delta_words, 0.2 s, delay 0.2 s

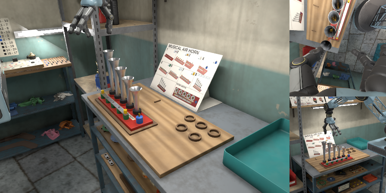R -221 127 1023, 0 100 -1, -69 -1 -73, 90, tips 0 -58 176, 30 124 157, 0 55 178, -30 124 157. Base. Camera 523, -2 42 91, 100 4 0

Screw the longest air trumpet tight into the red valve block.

done
